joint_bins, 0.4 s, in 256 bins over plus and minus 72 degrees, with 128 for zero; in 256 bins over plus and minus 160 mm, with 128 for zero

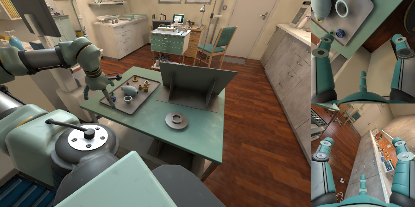R joints -3 126 -81 117 37 103 46, 295 -500 235, 90 43 -7, 42 -83 37, 142, tips 0 -82 147, 71 41 147, -71 41 147. L joints 67 124 -63 130 -123 102 -109, 177 582 181, 9 25 -96, 7 -97 -25, 142, tips 0 82 147, 71 -41 147, -71 -41 147. Torso joints 305. Base. Head 50 42. Camera 75 64 547, 48 57 -67, 77 -64 0

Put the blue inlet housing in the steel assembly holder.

128 129 128 130 129 127 127 255 128 128 128 128 128 128 128 128 128 128 128 126 126 128 127 127 255 128 128 128 128 128 128 128 128 128 128 137 158 128 128 128
